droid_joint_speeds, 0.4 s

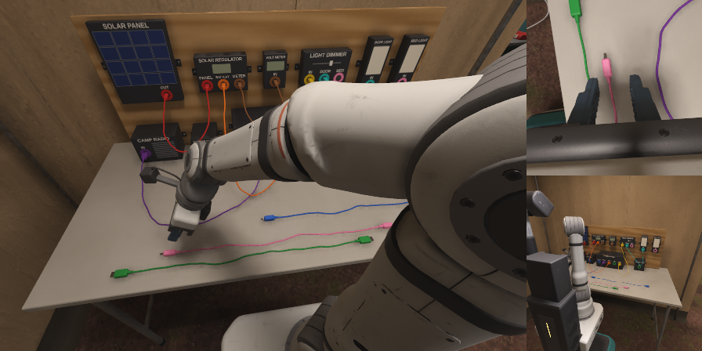R joints -37 -5 133 37 38 -75, 321 300 97, 4 49 -87, 100 -8 0, 33. Torso joints 274. Base. Head -8 44. Camera 5 139 550, 71 -10 -70, -14 -99 0

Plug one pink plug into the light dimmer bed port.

[-0.03, 0.03, 0.04, 0.06, -0.03, -0.10, 0.70, 0.000, 0.000, 0.000, 0.000, 0.00, 0.00]
